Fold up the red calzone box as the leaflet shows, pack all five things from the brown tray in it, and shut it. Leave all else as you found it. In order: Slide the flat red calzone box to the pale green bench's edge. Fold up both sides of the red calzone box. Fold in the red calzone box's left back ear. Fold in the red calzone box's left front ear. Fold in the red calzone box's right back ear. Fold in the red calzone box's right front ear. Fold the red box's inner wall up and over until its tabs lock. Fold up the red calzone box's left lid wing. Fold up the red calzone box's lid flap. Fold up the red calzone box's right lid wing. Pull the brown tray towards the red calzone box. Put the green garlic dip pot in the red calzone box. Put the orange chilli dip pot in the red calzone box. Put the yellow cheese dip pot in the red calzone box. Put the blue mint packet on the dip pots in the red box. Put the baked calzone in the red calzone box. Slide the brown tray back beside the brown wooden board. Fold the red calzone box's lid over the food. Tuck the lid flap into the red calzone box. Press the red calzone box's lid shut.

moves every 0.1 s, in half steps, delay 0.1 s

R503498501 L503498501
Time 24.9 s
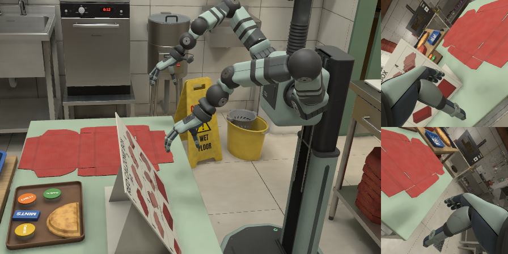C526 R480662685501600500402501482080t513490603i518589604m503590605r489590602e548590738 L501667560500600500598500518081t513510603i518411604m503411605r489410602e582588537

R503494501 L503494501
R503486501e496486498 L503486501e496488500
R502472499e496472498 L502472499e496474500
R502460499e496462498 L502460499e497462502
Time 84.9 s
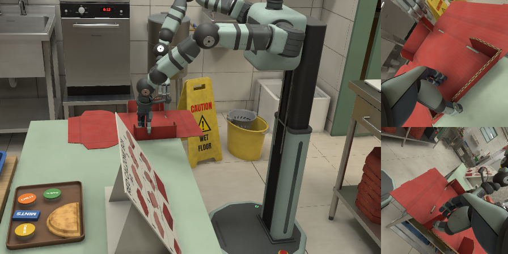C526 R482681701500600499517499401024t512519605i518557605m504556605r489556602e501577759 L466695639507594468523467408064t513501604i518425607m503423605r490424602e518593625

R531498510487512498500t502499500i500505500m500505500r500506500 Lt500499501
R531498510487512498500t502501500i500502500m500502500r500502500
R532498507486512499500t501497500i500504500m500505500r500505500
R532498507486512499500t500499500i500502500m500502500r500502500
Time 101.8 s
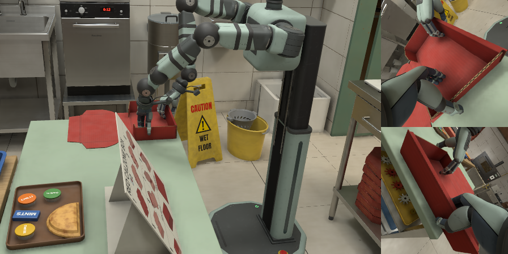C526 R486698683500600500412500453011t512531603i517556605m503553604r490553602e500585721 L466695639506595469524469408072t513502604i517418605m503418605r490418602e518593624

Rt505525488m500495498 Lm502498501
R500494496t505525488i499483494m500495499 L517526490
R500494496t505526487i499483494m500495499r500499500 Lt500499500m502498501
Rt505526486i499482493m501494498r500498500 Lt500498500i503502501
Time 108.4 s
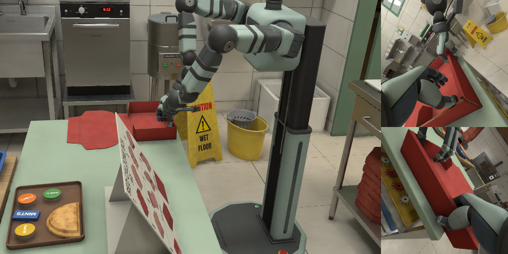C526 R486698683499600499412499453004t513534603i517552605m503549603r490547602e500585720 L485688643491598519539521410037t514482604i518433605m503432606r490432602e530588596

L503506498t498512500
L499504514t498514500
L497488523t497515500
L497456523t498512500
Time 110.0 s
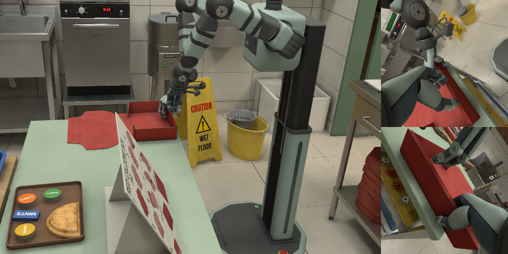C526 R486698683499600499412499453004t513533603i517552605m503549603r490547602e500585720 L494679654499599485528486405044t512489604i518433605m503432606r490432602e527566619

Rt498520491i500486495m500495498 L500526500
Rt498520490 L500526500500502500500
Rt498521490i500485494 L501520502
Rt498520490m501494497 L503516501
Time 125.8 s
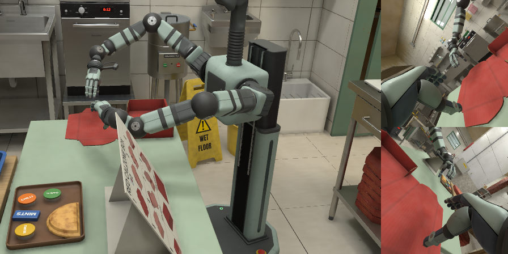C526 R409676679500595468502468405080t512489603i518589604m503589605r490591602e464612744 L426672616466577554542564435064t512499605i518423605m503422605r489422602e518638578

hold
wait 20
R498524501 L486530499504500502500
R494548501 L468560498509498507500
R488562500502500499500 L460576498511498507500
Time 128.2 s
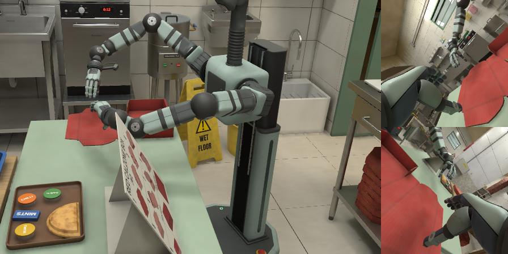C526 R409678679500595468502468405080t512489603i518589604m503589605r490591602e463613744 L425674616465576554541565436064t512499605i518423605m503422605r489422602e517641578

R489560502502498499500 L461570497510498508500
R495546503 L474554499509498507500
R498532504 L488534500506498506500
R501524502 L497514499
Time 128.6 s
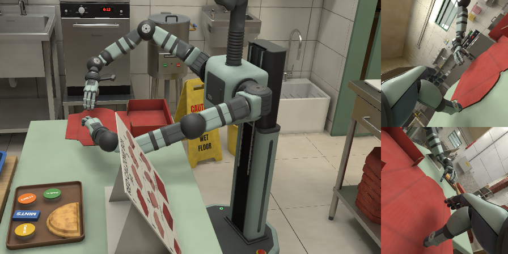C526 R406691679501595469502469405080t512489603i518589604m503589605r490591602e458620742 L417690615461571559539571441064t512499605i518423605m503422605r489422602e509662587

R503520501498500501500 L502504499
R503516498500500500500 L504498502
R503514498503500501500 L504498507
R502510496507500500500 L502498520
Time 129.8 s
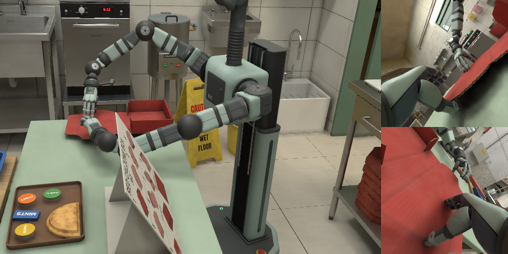C526 R406698679500600491503491400080t513489603i518589604m503589605r490591602e458617730 L414692623460570560538572442062t512498605i518424605m503423605r489423602e507664591

R503506494532500500500 L504502500t502477499i500512500m500507500
R502508496534502499500 L505504501t502474496i499512499m500507499
R503512498534502499500t499500500m501502501 Lt501503500i500498500m500502500r500501500
R504516502524500498500 L500500504t501509500
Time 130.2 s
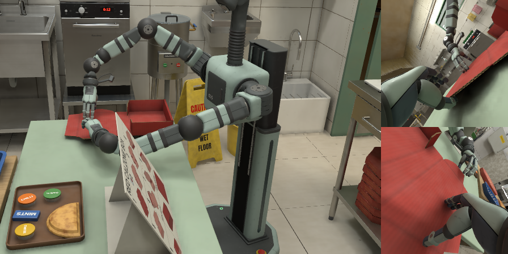C526 R406697678498599510503510401080t513489603i518589604m503588604r490591602e460613721 L415693622460570559538572442037t512483604i518436605m503430605r489429602e508665591

Rm500504502 Lt501513501r500501500
Lt502507500
hold
R504520507508502498500m499503502 Lt502500500
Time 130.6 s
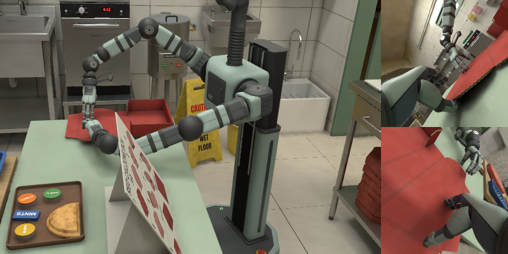C526 R406696678498598518503518402080t512489603i518589604m504589604r490591602e461612717 L415693623460569560538572442051t512495604i518431605m503431605r489430602e507665591

Rm500503502 L501498502499500498500t502500500i500501500m500501500r500501500
L497496511489500490500t501498501i500501500r500504500
Rm499504502 L493494520478502483500t501491500i500504499m500502500r500506500
L492490526473502481500t502479499i500509499m500504500
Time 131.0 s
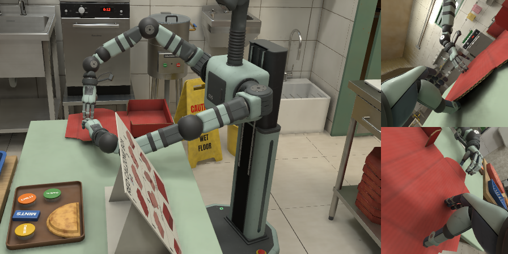C526 R406696678498598518502518402080t512489603i518589604m504589605r490591602e461611717 L415693623462572558540570440053t512497604i518432605m503431605r489431602e507663591

L492486526473500481500t503466495i500515498m500507499
L492486530474500483500t503465493i499514497m500507498
Rm499505500 L491488533475500485500t501499501i500495501m500500501r500498500
Rm499506500 L491492536475500485500t500507501i500489502m500497501
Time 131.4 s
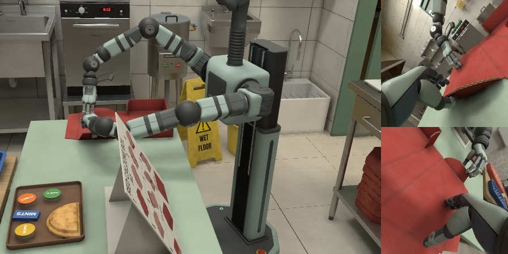C526 R406696678498598518502518402080t512489603i518589604m503588606r490591602e461612717 L414692627473586543547551428026t513480604i517445604m503437604r489436602e504652594

Rm499506499 L491496536475500485500t500513501
L492506537477500484500t501507500
L493512536479500487500t503502500
Rm500505500 L496518533486500492500t504497501
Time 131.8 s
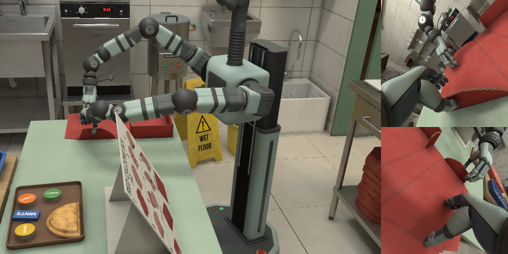C526 R406696678498598518502518402080t512489603i518589604m503589605r490591602e461612717 L412690633482595528552533421046t510493604i517435606m503435605r489434602e501645603

L496520528t505494501
L497526523t506491501
L498526517t506490500
L499526514t506490500
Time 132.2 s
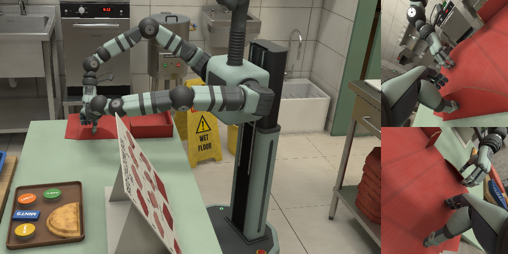C526 R406696678498598518502518402080t512489603i518589604m503590605r490591602e461612717 L411693638486597521552526419047t510494605i517434606m503434605r489434602e499646608

L500524512t506489500
L502518508t505489500
Lt504491499
L503504501t504491499
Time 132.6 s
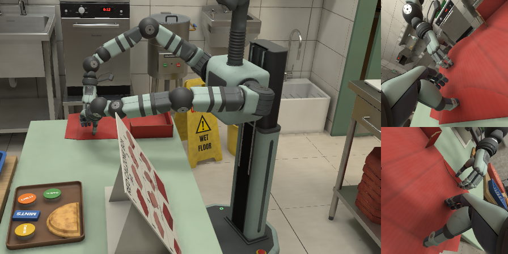C526 R406696678498598518502518402080t512489603i518589604m503590605r490591602e461612717 L410695640485597521553525419042t513489605i517434606m503434605r489434602e499647609

L502494496t504491499
L504484486502500499500
L506480478t500498500
L506486475t499500500
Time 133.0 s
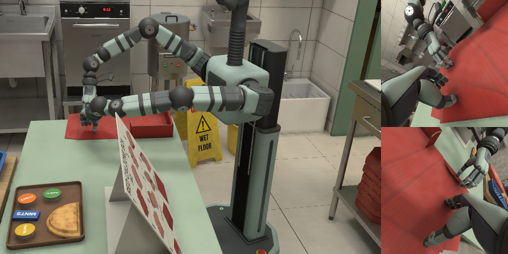C526 R405696678498598518502518402080t512489603i518589604m504590605r490591602e461612717 L411694639486597521552525419034t516481604i517434606m503434605r489434602e499646608

L505492476t498503501
Rm499504501 L504496479t498504501
L503498482t498505501
L505500485t498504500
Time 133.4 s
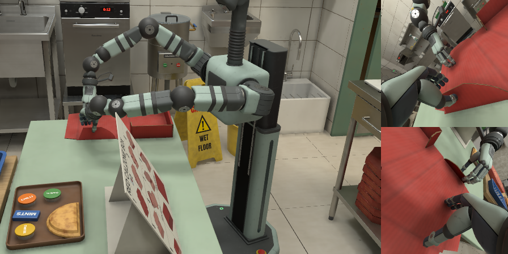C526 R406696678498598518502518402080t512489603i518589604m504590605r490591602e461612717 L412691633486597522553526419036t514483605i517434606m503434605r489434602e500645605

L504502486t498504500
L502504487
L503502489
L505472488
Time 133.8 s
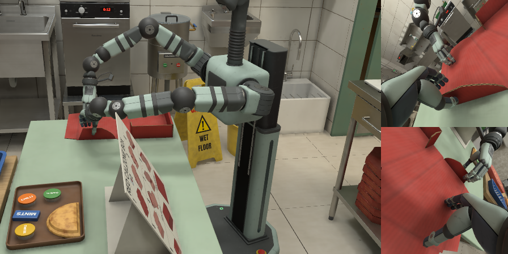C526 R406696678498598518502518402080t512489603i518589604m503590605r490591602e461612717 L412691631486597522553526419040t513487605i517434606m503434605r489434602e500645604

L505434488
L502440492
L502474496
Rm499505500
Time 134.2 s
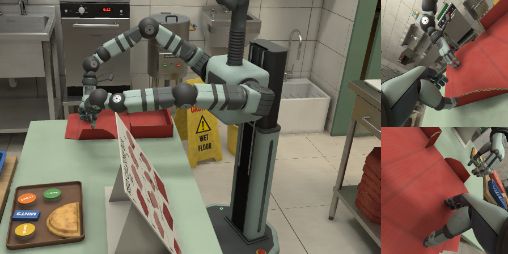C526 R406696678498598518502518402080t512489603i518589604m503590605r490591602e461612717 L413682629486597522553526419040t512487605i517434606m503434605r489434602e501641604

hold
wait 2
Rm499504500 L500502500
R504520502 L499504498
L498504497
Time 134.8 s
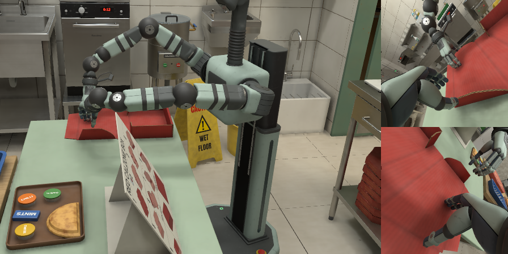C526 R406696678498598518502518402080t512489603i518589604m503590605r490591602e461612717 L412682629486597522553526419040t512487605i517434606m503434605r489434602e501641604

L499502498
hold
hold
hold
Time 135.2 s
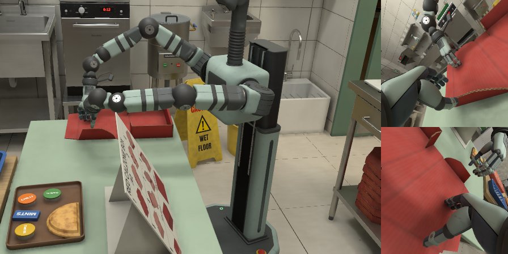C526 R406696678498598518502518402080t512489603i518589604m503590605r490591602e461612717 L412682628486597522553526419040t512487605i517434606m503434605r489434602e501642604

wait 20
R502476503505500497500t500508501i500496501m500499500r500497500 L505504520496500498500
R499438505501502497500t500511501i500492501m500494500r500494500 L505506541493502495500
R488432507485504502500t500513501i500489501m501489500r500491500 L510504552490502494500
R482460513473506505500t500507500i500489500m500488500r500490500 L514502552488502495500
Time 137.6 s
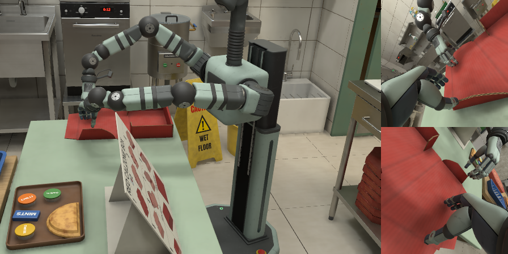C526 R405691678499598518502518402079t512495604i518585605m503589605r490588603e462609719 L412683632489597519552523418040t512487605i517434606m503434605r489434602e501640606

R476484514465506504500t500506500i500496500m500488500r500489500 L514504552490502494500
R472494512465508504500t500503500i500496500m500495500r500496500 L510506550489502493500
R472498512464508502500t500503500i500499500m500500501r500496500 L509508548489502493500
R476498510465506504500t500499500i500499500m500501500r500500499 L511506547490502494500
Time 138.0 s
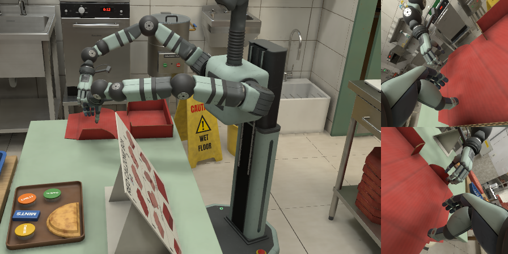C526 R400685680497600495497495400059t512504604i518576605m503575605r490576603e460613731 L413684643493599512552513416040t512487605i517434606m503434605r489434602e500635612

R477498511464506505500 L511506547491502496500
R477496511464508505500i500501500r500501500 L511508547491502496500
R475498512464508505500t500498500i500502500r500502500 L510516541493502495500
R476498510465508504500r500501500 L509522534493500495500
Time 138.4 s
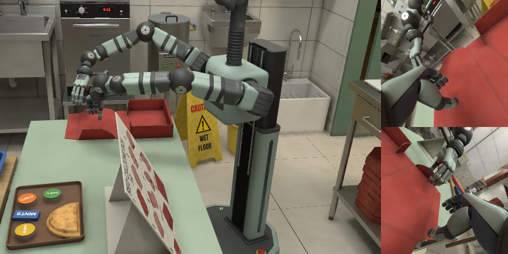C526 R393685682493595469492469405059t513503604i518575605m503576605r490576602e457623742 L415686653497600504551505414040t512487605i517434606m503434605r489434602e499633620

R476498510465508504500t500498500i500502500m500502500r500502500 L509534523495500496500
R477498509464506505500i500501500m500501500r500501500 L508538514
R477498509464506505500t500498500i500502500m500503500r500502500 L508536509497500499500
R477498509464508502500i500501500m500501500r500501500 L506528506
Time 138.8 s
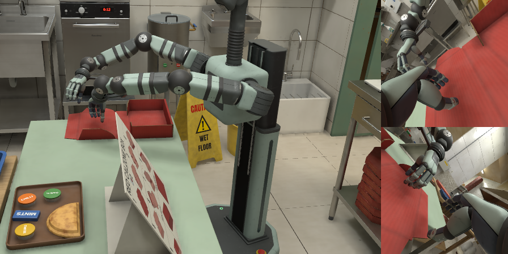C526 R386684683488582443489442419063t512502604i518577605m503577605r490578602e454641749 L416693659500600501551500414040t512487605i517434606m503434605r489434602e498637625

R477498509464508502500t500497500i500503500m500503500r500503500 L505522501
R477504509465508504500t500499500i500501500m500501500r500501500 L504518500
R483530503473506505500t500498500i500502500m500502500r500502500 L504516500
R490558499479504503500 L506516499
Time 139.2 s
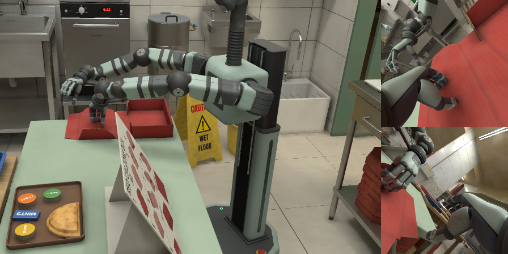C526 R380684685482565426486424437067t512499604i518579606m503580605r490580602e453661747 L416698660500600500551500414040t512487605i518435605m503435605r489434602e497639626

R496566498487504501500 L506522499
R501558497 L506528499
R506532483 L506530499t500499500
R508512465 Li500498500m500499501
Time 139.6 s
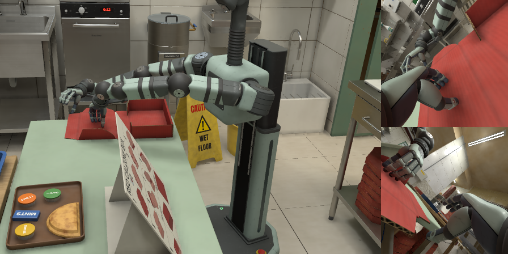C526 R379696685480558421486419443069t512498604i518580606m503580605r490581602e454675740 L415698660499600500551501414040t512488604i518436605m503435605r489434602e497640626

R506500455
R506498455
R505494469 Li500497501
R502484487
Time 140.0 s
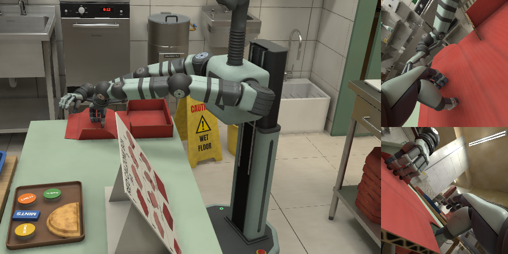C526 R381697676480559421486419443069t512498604i518580606m503580605r490581602e453673739 L415698660499600500551500414040t513488604i518435605m504435605r489434602e497641626

R500478496 Lt500498500
R501472495t501502501
R502468492 L508530498i499496501m500498501
R503464494t503504502 Lt500497500
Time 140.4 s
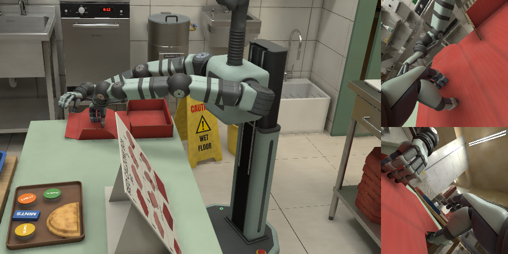C526 R380694676480559421486419443073t510495603i518580606m503580605r490581602e452669740 L415698660499600500551501414040t513488604i518436605m504435605r489434602e497640626

R508464490t505507502 Li499495501
R514466485t507511503 Lt500496500m499497501
R519470484t510515504 Li499494501
R522474490t512517504
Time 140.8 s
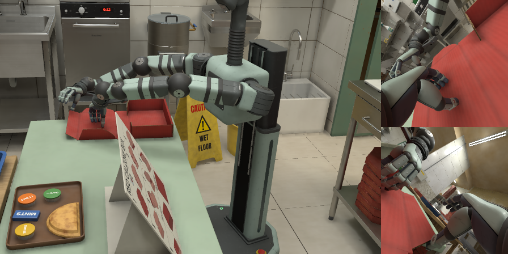C526 R381688675480559422486419443079t505489602i518580606m503580605r490581602e452661744 L415698660499600500551501414040t513489604i518436605m503436605r489434602e497640625

R527478495t513518504 Li499493501m500496502
R535484496t515519503 Lt500495500
R542492496t515518502 Li500492501m500495502
R544498495t516517502 Lt499494500
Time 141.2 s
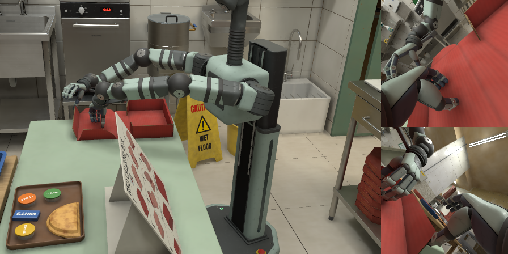C526 R387684676480559422486419443070t508498604i518580606m503580605r490581602e454651751 L415698660499600500551501414040t513489605i517436605m503436605r489434602e497640625

R541506499t514511501 Li500492501
R537512499t511506501 Li500492501
R528522504t506498500 Lm500496501
R521522504t505493500 Li500493500
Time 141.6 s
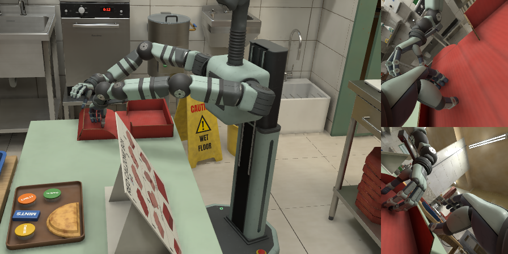C526 R394684676480559421486419443055t518513605i518580606m503580605r490581602e455647755 L416698659499600501551501414040t513486605i518434606m503434606r489434602e497640625

R513516502t503490500 Lm500497501
Rt502488499
R490498499t500486499
R475486496t499486498
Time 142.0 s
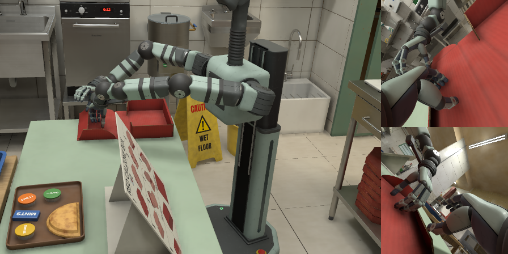C526 R397686676480558421486419443058t519509606i518580606m503580605r490581602e456647756 L416698659499600500551501414040t513486605i518434605m503433605r489434602e497640625

R461484493t497486498
R454490492t497489498 L505532504500502496500t499497499m500498501
R455498491t497491498
R461504493t497495499 Lt498497499
